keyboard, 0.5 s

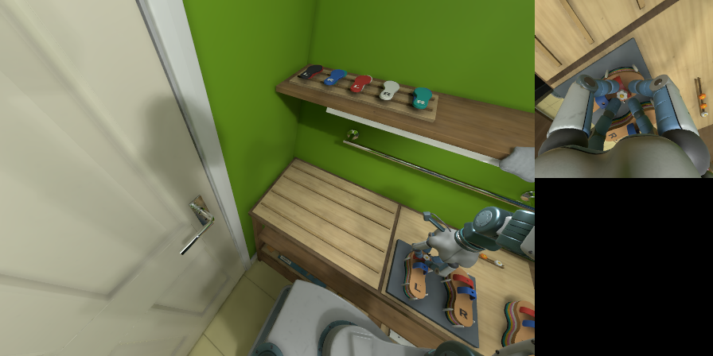R 546 635 181, 7 100 4, 94 -5 -33, 28, tips 0 -24 158, 23 0 157, 0 24 158, -21 0 155. Base. Camera 1497, 0 77 64, 100 0 0

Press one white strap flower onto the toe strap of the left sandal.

> r3 x1 ring -4 0 3
